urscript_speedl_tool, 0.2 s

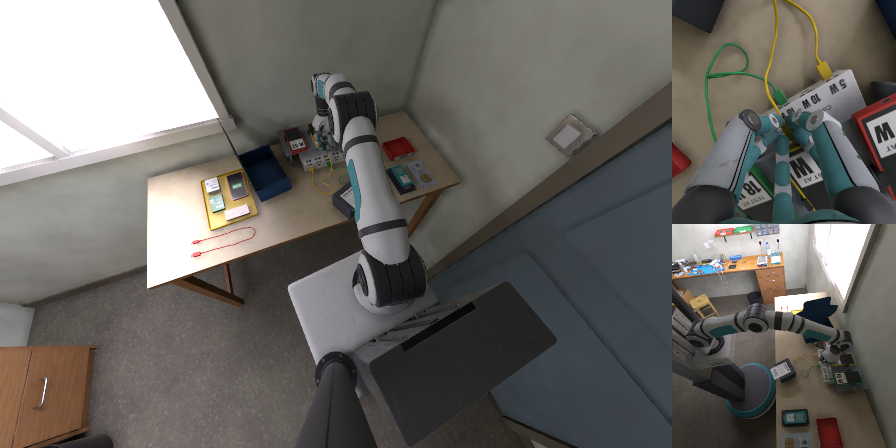R -41 732 777, 3 98 -17, -42 17 89, 18, tips 0 -15 147, 15 -5 147, 12 15 148, -11 12 147, -15 -5 147. Base. Camera 1692, 0 89 46, 100 0 0

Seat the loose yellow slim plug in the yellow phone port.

speedl(in_tool([0.003, -0.014, -0.009, 0.00, 0.00, 0.00]), a=5)
rq_move(225)
set_thumb([0.000, 0.000, 0.000])
set_index([0.000, 0.000, 0.000])
set_middle([0.000, 0.000, 0.000])
set_ring([0.005, 0.005, 0.002])
set_little([0.000, 0.000, 0.000])
set_base([0.000, 0.000, 0.00])
